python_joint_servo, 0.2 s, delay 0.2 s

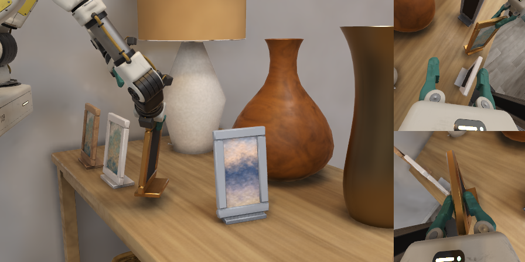R joints -2 45 2 100 -110 -52 -122, 502 -4 230, 8 77 -64, 95 -25 -18, 15. L joints -7 28 -46 121 -101 -71 -137, 442 265 310, 48 -57 -67, -76 -65 0, 72. Torso joints 774. Camera 490 -1137 481, 11 97 -23, 99 -11 -1
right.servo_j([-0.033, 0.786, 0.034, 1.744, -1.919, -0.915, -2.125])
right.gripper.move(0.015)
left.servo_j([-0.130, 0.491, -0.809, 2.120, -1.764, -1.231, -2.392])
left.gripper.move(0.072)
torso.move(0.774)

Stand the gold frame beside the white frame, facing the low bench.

right.servo_j([-0.058, 0.906, 0.001, 1.512, -2.157, -1.165, -2.127])
right.gripper.move(0.000)
